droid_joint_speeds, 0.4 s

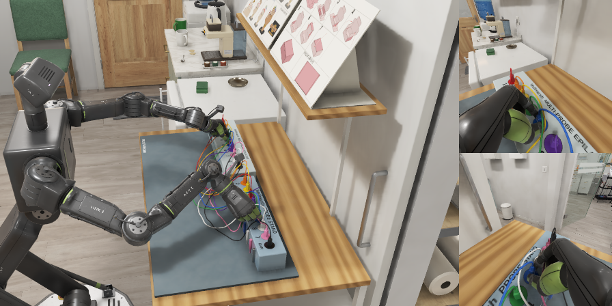R joints 66 26 -49 73 12 -88 113, 703 -270 103, 57 15 -81, 26 -97 0, 0, tips 16 37 124, 16 58 125, 7 45 63, -10 43 56, -22 42 51. L joints 81 26 -79 71 31 -86 131, 702 222 103, 56 -15 -81, -26 -97 0, 0, tips 17 -35 124, 16 -56 126, 7 -45 63, -10 -43 56, -22 -42 51. Torso joints 416. Base. Camera 342 -1471 1148, 18 82 -54, 98 -20 2

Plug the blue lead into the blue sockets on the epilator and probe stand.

[0.05, 0.03, -0.02, 0.05, 0.04, -0.06, 0.00, 0.95, -0.006, -0.066, 0.025, -0.012, 0.066, 0.026, -0.002, -0.004, 0.017, 0.000, -0.005, 0.019, 0.001, -0.004, 0.016, 0.04, 0.02, 0.03, 0.05, 0.02, -0.06, -0.02, 0.95, -0.007, 0.066, 0.024, -0.013, -0.072, 0.027, -0.001, 0.003, 0.018, 0.000, 0.005, 0.022, 0.000, 0.004, 0.012, 0.001, 0.000, 0.000, 0.000]
